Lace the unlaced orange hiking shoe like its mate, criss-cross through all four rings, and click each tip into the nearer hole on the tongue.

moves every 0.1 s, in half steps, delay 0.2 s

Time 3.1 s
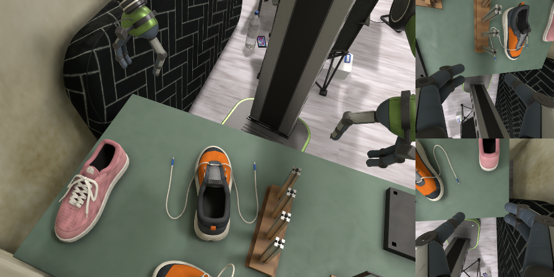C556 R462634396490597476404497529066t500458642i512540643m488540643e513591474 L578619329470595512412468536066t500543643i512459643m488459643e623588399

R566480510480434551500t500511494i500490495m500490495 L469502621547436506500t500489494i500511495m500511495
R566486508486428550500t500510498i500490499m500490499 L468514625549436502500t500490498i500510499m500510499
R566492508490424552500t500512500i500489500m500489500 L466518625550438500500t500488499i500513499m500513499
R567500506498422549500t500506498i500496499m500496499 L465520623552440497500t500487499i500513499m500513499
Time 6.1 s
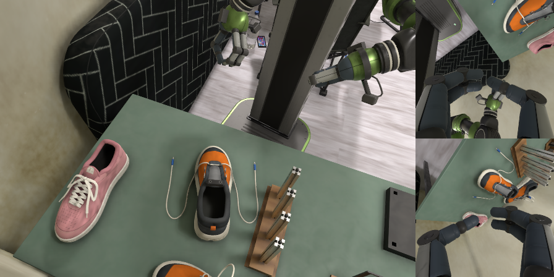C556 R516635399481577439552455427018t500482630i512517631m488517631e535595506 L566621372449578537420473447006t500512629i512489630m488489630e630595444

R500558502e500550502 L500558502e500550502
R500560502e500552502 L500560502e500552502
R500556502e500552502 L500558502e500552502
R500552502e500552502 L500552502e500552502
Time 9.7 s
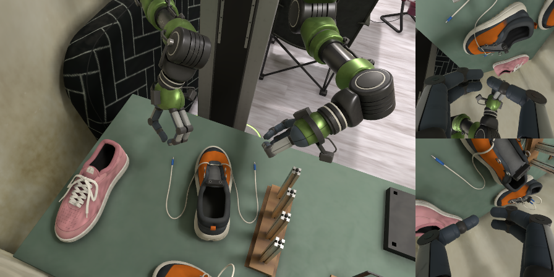C556 R482653347502577436574455449018t500482630i512517631m488517631e463613454 L538639339440578517443473423006t500512629i512489630m488489630e574613428

R498542512531492506500 L491508505446542505500
R496560515541490509500 L486512504426558505500
R496564517545488508500 L486512504422564504500
R496564519543486507500 L487514506421566500500
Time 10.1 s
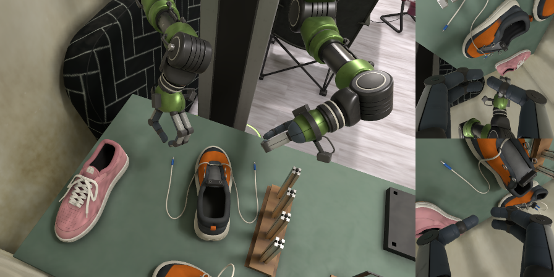C556 R482657349502583444576462447020t500481630i512518631m488518631e464613452 L538640340441580512433459438006t500512629i512489630m488489630e574613429

R497564521543484505500 L487514506421568496500
R495564521541482503500 L489514505420568492500
R495564521539480503500 L489512505422568490500
R494566519539480503500 L488514504424568486500
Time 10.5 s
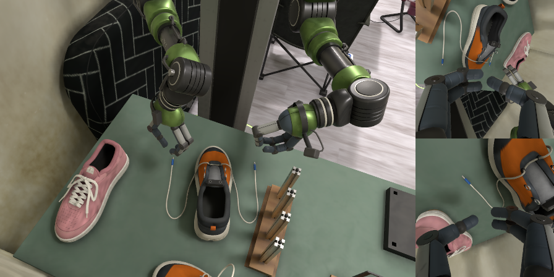C556 R481669352502594467582479446020t500481630i512518631m488518631e467613444 L535642340443582497418443492006t500512629i512489630m488489630e574613429

R496566515539482503500 L488514504425568481500
R498566512533492504500 L488520502427568477500
R499564508525500505500 L488528500428568473500
R501564506515504506500 L487546496427568469500
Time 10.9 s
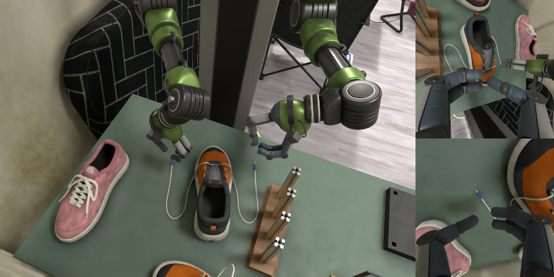C556 R480680355503599490588492452020t500481630i512518631m488518631e470613436 L534645340446582481422460548006t500512629i512489630m488489630e575613428

R501560504509504505500 L489562491429568465500
R501542504 L491572489431566462500
L492576487432566458500
L492578485434566454500
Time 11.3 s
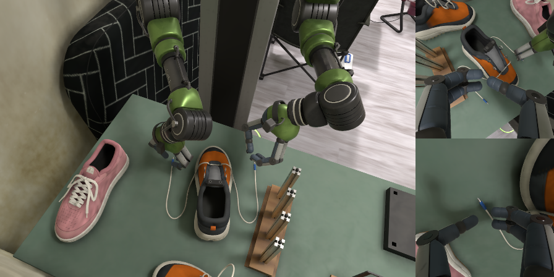C556 R480691356500600500587500451020t500481630i512518631m488518631e472612428 L532654338451580467445501584006t500512629i512489630m488489630e576613428

R500500500 L492578485435564452500
L492576487442556453500
L493576489450548458500
L495572493468532472500
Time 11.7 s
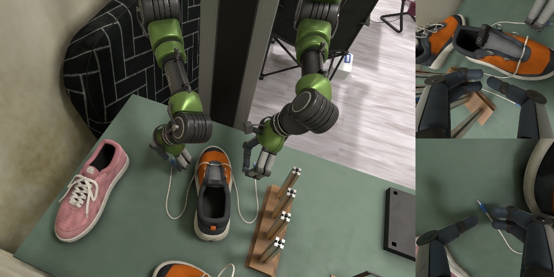C556 R480693356500600500587500450020t500481630i512518631m488518631e472612427 L531667335456577454486545588005t500512629i512489630m488489630e578613429

L495568493
L495564495
L493564495498500498500
L493564495
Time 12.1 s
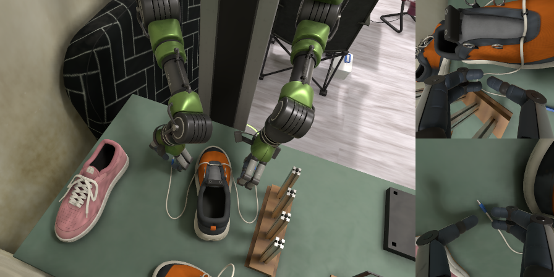C556 R480693356500600500587500450020t500481630i512518631m488518631e472612427 L530678333459574448509561579006t500512629i512489630m488489630e579613429

L495560495
L498542498
hold
hold
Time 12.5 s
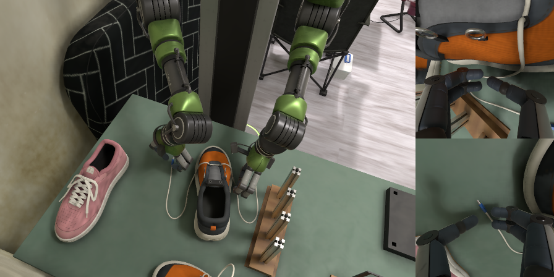C556 R480693356500600500587500450020t500481630i512518631m488518631e472612427 L529691332459574447509561579006t500512629i512489630m488489630e578613426

L498500502
hold
hold
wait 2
R500500500 L500498500
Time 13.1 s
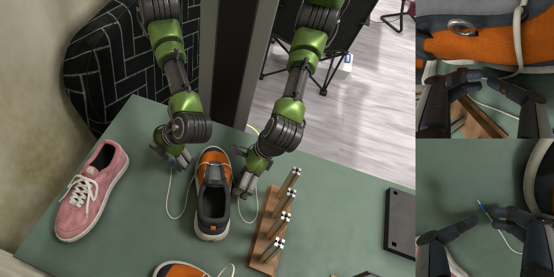C556 R480693356500600500587500450020t500481630i512518631m488518631e472612427 L528692332459574447509561579006t500512629i512489630m488489630e577613425

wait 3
R498512500
R498522498
R498528498
R498524500
hold
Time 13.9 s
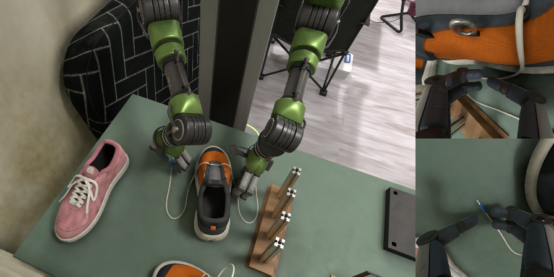C556 R480695356500600500587500450020t500481630i512518631m488518631e473612426 L528692332459574447509561579006t500512629i512489630m488489630e577613425

hold
L500500502
hold
hold
hold
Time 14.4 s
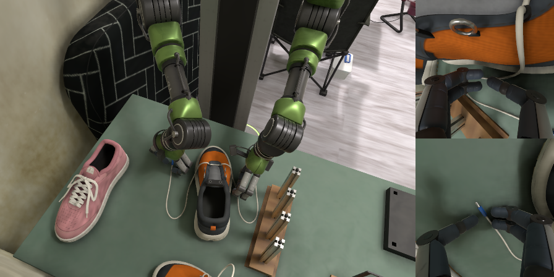C556 R480698356500600500587500450020t500481629i512518631m488518631e473611425 L528692332459574447509561579006t500512629i512489630m488489630e577613425

Rt500505500i500495500m500495500
hold
Rt500505500i500495500m500495500
Rt500505500i500495500m500495500
R500500502t500505500i500495500m500495500
Rt500505500i500495500m500495500
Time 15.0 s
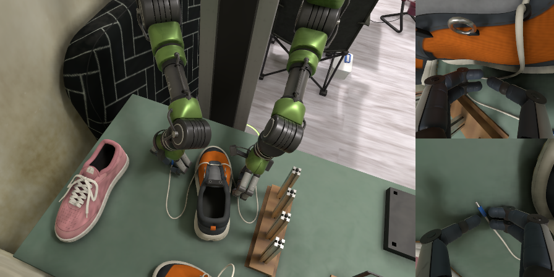C556 R480698356500600500587500450011t500486629i512514631m488514631e473611425 L528692332459574447509561579006t500512629i512489630m488489630e577613424

Rt500505500i500495500m500495500
Rt500505501i500495500m500495500
Rt500505501i500495500m500495500
Rt500499500i500499499m500495499
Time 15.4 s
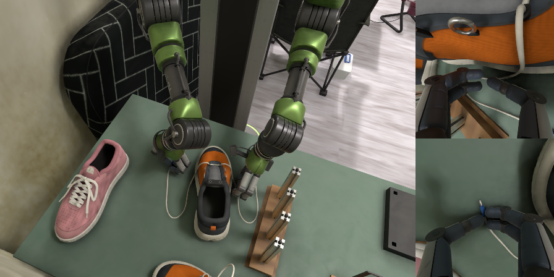C556 R480698356500600500587500450000t500491629i512509631m488509631e473611425 L528692332459574447509561579006t500512629i512489630m488489630e577613424

Ri500500499m500494500
Rt500502499i500497498m500498499
Rt500506498i500495498m500498498
Ri500495498
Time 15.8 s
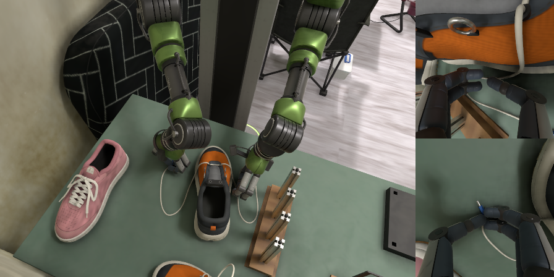C556 R480698356500600500587500450000t500493629i512507631m488504631e473611425 L528692332459574447509561579006t500512629i512489630m488489630e577613424

Rt500505497
R500494502
R500484502
R500476500t500504498
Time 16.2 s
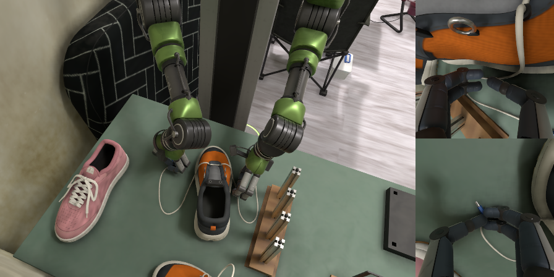C556 R480698356500600500587500450000t500495629i512507632m488504630e473611425 L528692332459574447509561579006t500512629i512489630m488489630e577613424

R500474502
R498480502
hold
hold
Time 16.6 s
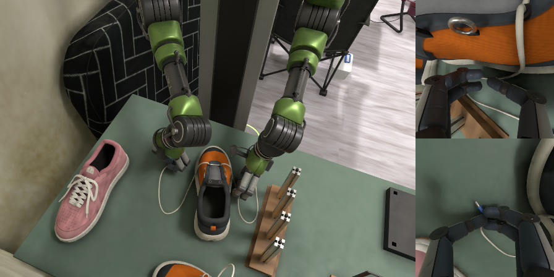C556 R480695356500600500587500450000t500495629i512507632m488504630e473612426 L528692332459574447509561579006t500512629i512489630m488489630e577613424

hold
R498470502494508499500
R495442505486512500500 L498498500
R491420505475514497500 L488498502
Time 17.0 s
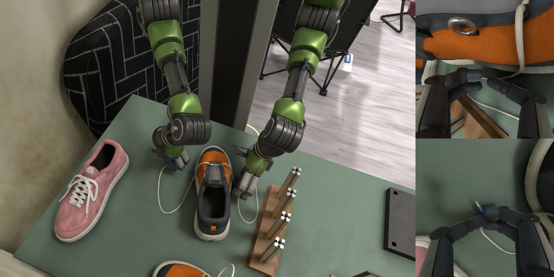C556 R480693356500600500587500450000t500495629i512507632m488504630e473612426 L528692332459574447509561579006t500512629i512489630m488489630e577613424

R491418507467512494500 L478498505
R493424509467514494500 L472498506
R495436509469516494500 L468498504
R497456508473520495500 L468498502
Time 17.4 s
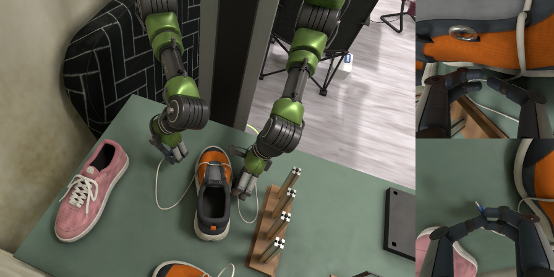C556 R479682356501599488583492445000t500495629i512507632m488504630e470613435 L527692331459574447509561579006t500512629i512489630m488489630e577613424

R499472506477522497500 L468500502
R501482506481524496500 L468500502i500499501
R501484506483524496500 L468500502
R501484506483524496500 L476498503
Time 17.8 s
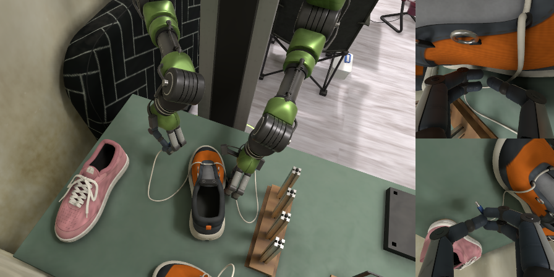C556 R478674357501596471576480438000t500495629i512507632m488504630e467613445 L522692332459574447509561579005t500512629i512490630m488489630e577613422

R501484506485524496500 L486496504
R501484506486524498500 L504480501
R501484508485524496500 L520462501502498502500
R501486508485524496500 L533440504511490509500
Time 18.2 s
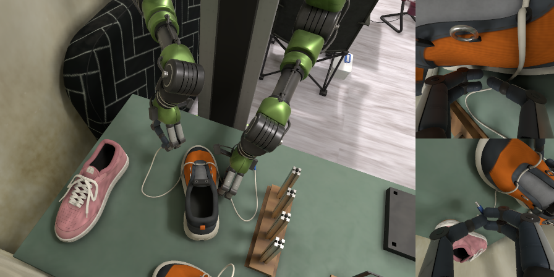C556 R478671357499592462566472430000t500495629i512507632m488504630e466613448 L517692332459574447509561579005t500512629i512489631m488489630e576613421

R503486506485524496500 L537422509523480519500
R503486506487526496500 L538406515539462533500
R504486503487526496500 L539396521552448544500
R504488503487526496500 L533394522562440546500
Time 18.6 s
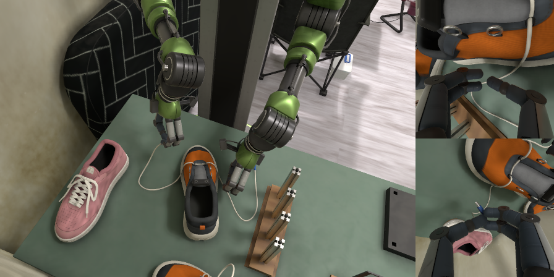C556 R478668358494589455555465424000t500495629i512507632m488504630e465613452 L522684333458575449502557582006t500512629i512489631m488489630e578613424

R506490503489524495500 L529402522569436548500
R506490503490524497500 L521418520570434545500
R508490501489524495500 L514432516572434541500
R510490501489524495500 L510442515573432537500
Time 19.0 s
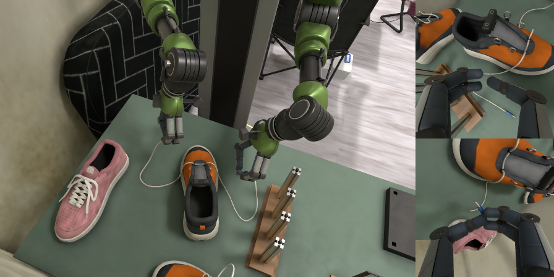C556 R479666358489586450542458420000t500495629i512507632m488504630e464613453 L528667336454579461463523590006t500512629i512489631m488489630e577613427

R512488500489524495500 L506446513575432533500
R516490498489522495500 L504450514576432529500
R520492495492522497500 L500454514576432527500
R523496493492522497500 L496464513577430522500
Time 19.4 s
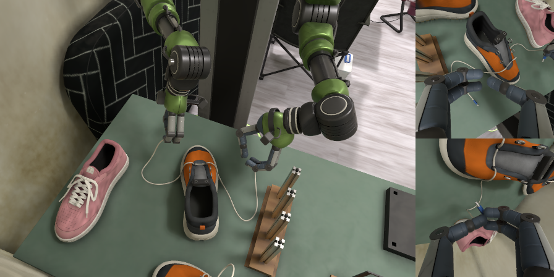C556 R480665357484583446529452417000t500495629i512507632m488504630e464613453 L530656339448582476430476567006t500512629i512489631m488489630e576613427

R525496491492524497500 L489476511579430518500
R527498491491522495500 L483490510580430512500
R527500491491522495500 L475504511580432508500
R527500491489520493500 L467516512579432504500
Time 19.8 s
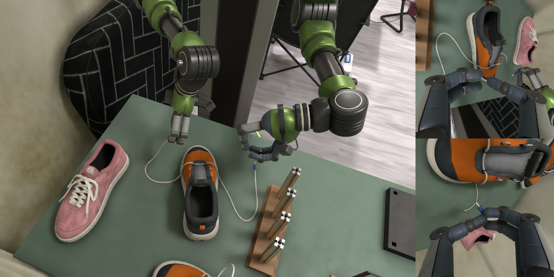C556 R484664356478580445517447417000t500495629i512507632m488504630e464613451 L529650341444583492418446516006t500512629i512489631m488489630e575613429

R527500491483518494500 L463526511579432500500
R527500491481518492500 L465534509576434496500
R527502492481516492500 L470542506568442495500
R527500491481516490500 L480552503546460496500
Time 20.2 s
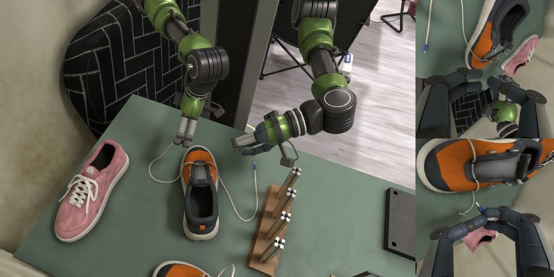C556 R488664354473577443505442419000t500495629i512507632m488504630e465613448 L524652343442581509424450457006t500512629i512489631m488489630e576612431

R527500491479516491500 L488560500524480497500
R527500491479516491500 L498568496
R527500491479516491500 L501568496
R527500491479516491500 L504548498
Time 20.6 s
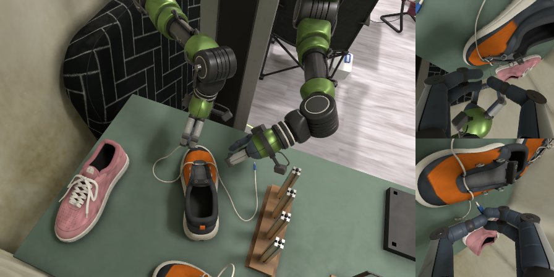C556 R493664352470572437494433426000t500495629i512507632m488504630e465613448 L520660343440578519439471426006t500512629i512489631m488489630e577613431

R527500491481514490500 L502524500
R520500495485510494500
hold
hold
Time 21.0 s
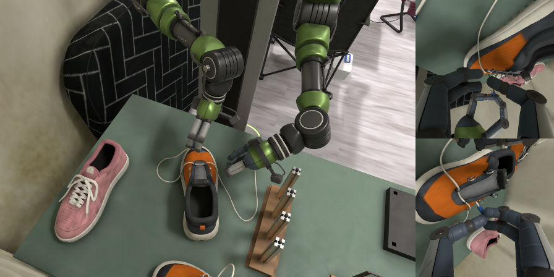C556 R498664349467565431484425436000t500495629i512507632m488504630e464613448 L520669342441578519439472426006t500512629i512489631m488489630e577613428

hold
hold
R499518492500492500500 L493500507504486501500
R498534482500484502500 L485500510508476503500
R499544474500480502500 L485500512508476503500
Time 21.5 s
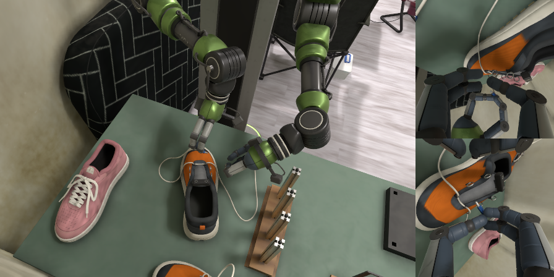C556 R499664349467563430482423439000t500495629i512507632m488504630e464613448 L520669342441578519439472426006t500512629i512489631m488489630e577613428

R498538470500482502500
R502528469 L499498504502494502500
R502514469
R503506477500498500500
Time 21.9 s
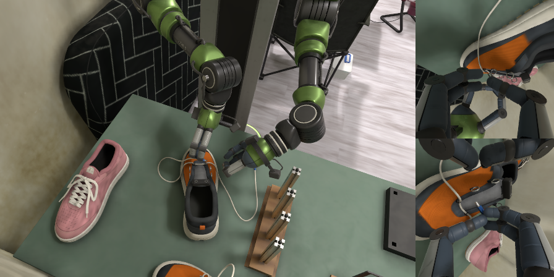C556 R499670345473563427488423438000t500495629i512507632m488504630e465613447 L518670343438577515449474418006t500512629i512489631m488489630e578612432

hold
hold
hold
hold
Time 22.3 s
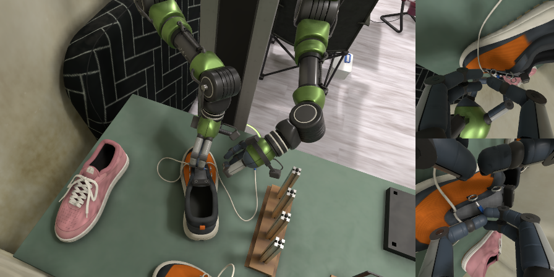C556 R499673341474563427490423437000t500495629i512507632m488504630e467613444 L518670343437576515449474418006t500512629i512489631m488489630e578612432

hold
R504500503501498494500
R511502505502496488500
R513504506504496481500
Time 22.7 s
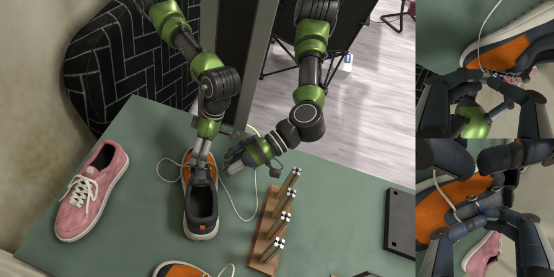C556 R499672341474563427490423437000t500495629i512507632m488504630e467613444 L518670344437576515449474418006t500512629i512489631m488489630e578612432

R515506506503498477500
R513508504505500475500
R513508504505500473500
R514508502505500475500
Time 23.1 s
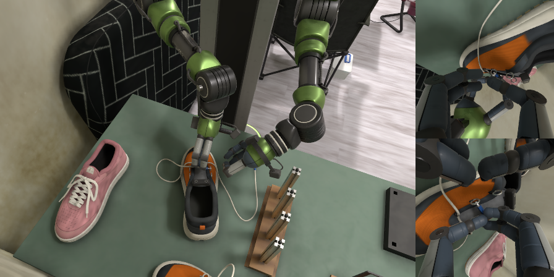C556 R501673341482566427484425436000t500495629i512507632m488504630e467613445 L518670343437576515449474418006t500512629i512489631m488489630e578612432

R515506504503500479500
R512502502
R506500503501500494500
hold
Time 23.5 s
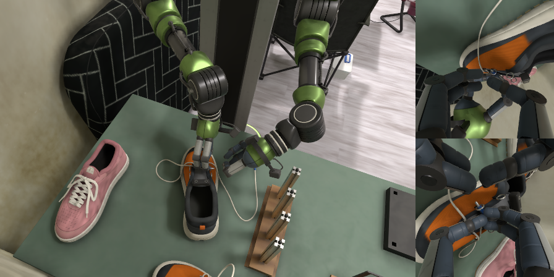C556 R504675341491570429474430434000t500495629i512507632m488504630e466613446 L518670344437576515449474418006t500512629i512489631m488489630e578612432

hold
hold
hold
hold
hold
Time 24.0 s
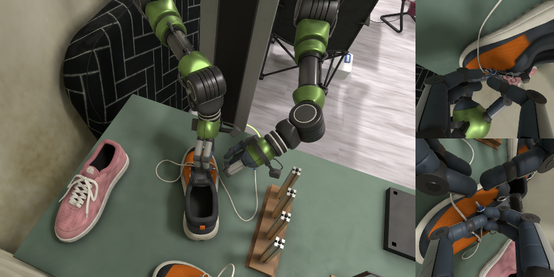C556 R505675341493571430472431433000t500495629i512507632m488504630e466613446 L518670343437576515449474418006t500512629i512489631m488489630e578612432

hold
R501500504 L494508499i500501499
L487516496
L483524494i500501500
L483526492
L483522492500500502500
L481520494
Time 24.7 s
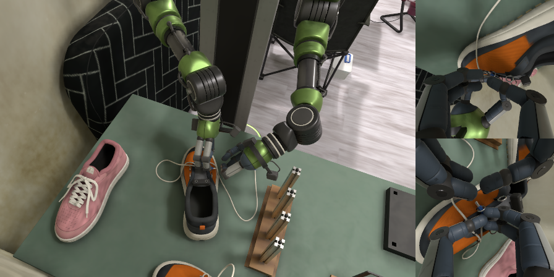C556 R505675342493571430472431433000t500495629i512507632m488504630e466613446 L517672343437576515449475418005t500512629i512490630m488489630e578612431

L484514498
L484510500
L484506502
L486504502
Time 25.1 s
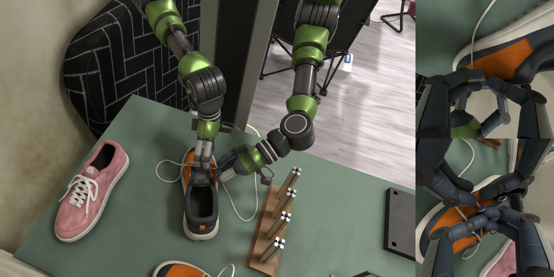C556 R505675342493571430472431433000t500495629i512507632m488504630e466613446 L513676341437576515449474418005t500512629i512490631m488489630e578613428

L490502501
hold
Lt500500501
hold
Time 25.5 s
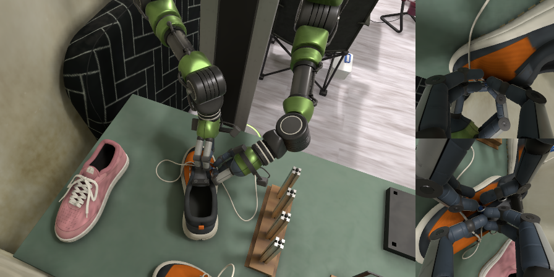C556 R505675342493571430472431433000t500495629i512507632m488504630e466613446 L511677341436576515450474417004t500511629i512490631m488489630e578613427

hold
Lt500496501i500505500m500505500
hold
R502498502 Lt500496501i500505500m500505500
Lt500500499i500501500m500500499
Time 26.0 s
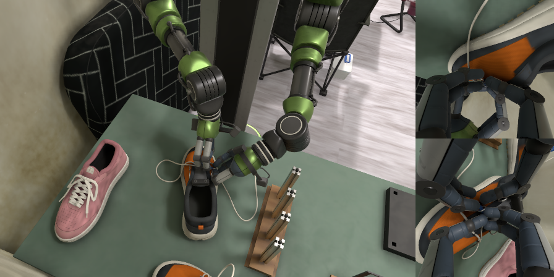C556 R505675342493571430472431433000t500496629i512507632m488504630e466613446 L511677341436575515450474417000t500509629i512492631m488491631e578613427

Lt500499499i500501499m500501499
Lt500498498i500502498m500502498
hold
Lt500497499m500503499
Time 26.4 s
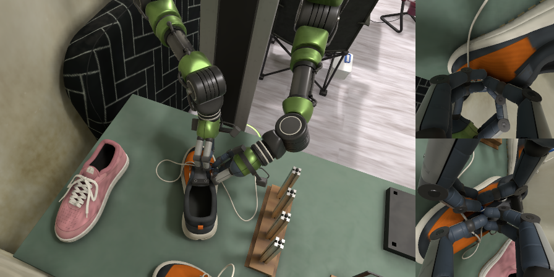C556 R505675342493571430472431433000t500496629i512507632m488504630e466613446 L511677341436575515450474417000t500506628i512494631m488493630e578613427

Li500502499
hold
hold
Rt500501498i500497497m500500499 Lm500504498
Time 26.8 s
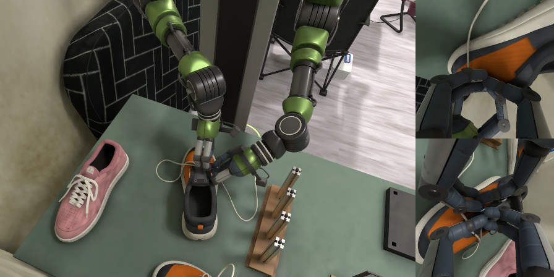C556 R505675342493571430472431433000t500496629i512507632m488504630e466613446 L511677341436576515450474417000t500505628i512495630m488493630e578613427

Rt500495500i500502498m500505500
Rt500490500i500506498m500509500
Rt500489501i500507499m500509500
Ri500506500 Lm500503499
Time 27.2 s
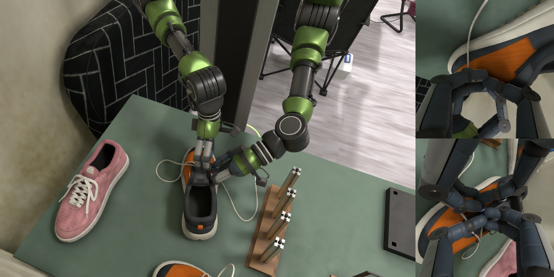C556 R505675342493571430472431433000t500494628i512508631m488506630e466613446 L511677341436576515450474417000t500505628i512496630m488493630e578613427

Lt500499500i500501500m500502500
Rt500499500i500501500
hold
hold
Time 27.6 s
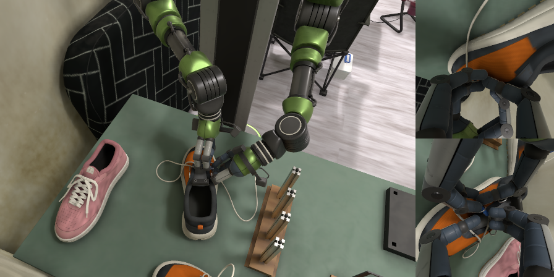C556 R505675342493571430472431433013t500484629i512515630m488513630e466613446 L511677341436576515450474417000t500505628i512495630m488494631e578613427

Lm500502499
hold
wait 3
L502498504501502490500
L506498503501506480500
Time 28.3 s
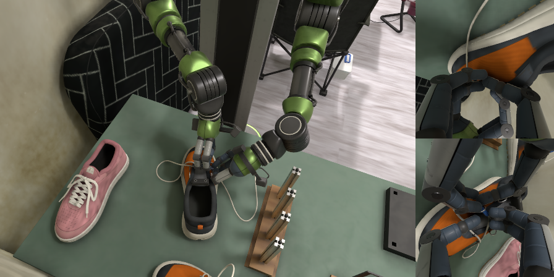C556 R505675342493571430472431433013t500485629i512515630m488514630e466613446 L511677341436576515450474417000t500505629i512495630m488494631e578613427

Rt500500501 L510498503502508469500
L512498502502508467500
L514500502500508472500
L514498502499506480500
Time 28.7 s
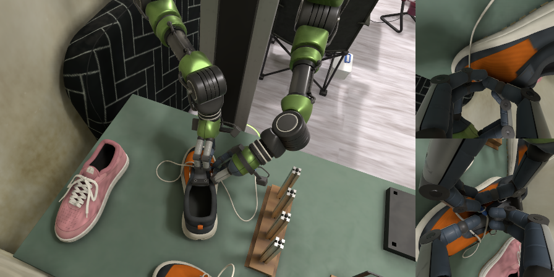C556 R505675342493571430472431433013t500485629i512515630m488514630e466613446 L512677342444581517446480419000t500505629i512495630m488494631e578613426

L514498502500504488500
L514498502
L517500504
L519500504
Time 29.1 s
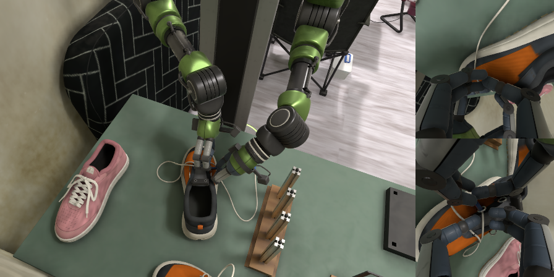C556 R505675342493571430472431433013t500485630i512515630m488514630e466613446 L515677342456588519440488421000t500505629i512495630m488494631e578613425

L523500505
Rt500500499 L527498505
L521498505
L512498502
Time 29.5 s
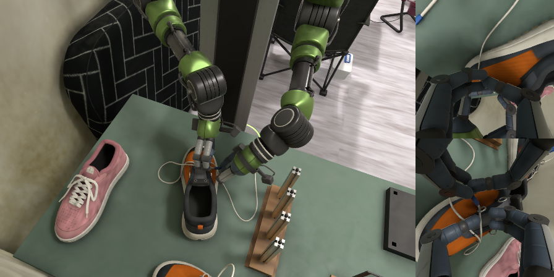C556 R505675342493571430472431433012t500485630i512515630m488514630e466613446 L518677342457588520440488421000t500505629i512495630m488494631e578613426

hold
Li500502499
Lt500498499
Lm500502499
